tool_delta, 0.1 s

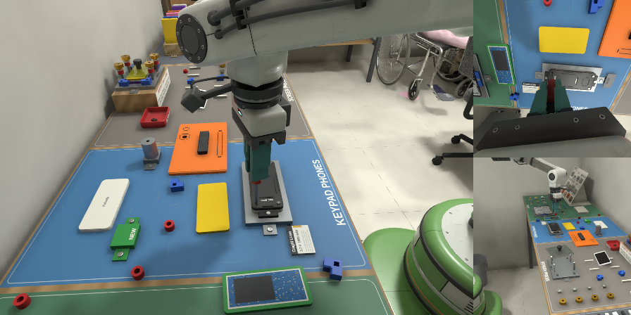R 21 299 360, 0 100 0, -30 0 96, 15. Base. Camera 1208, -3 61 79, 100 4 0

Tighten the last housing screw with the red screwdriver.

R500500495500500475485 B500500500
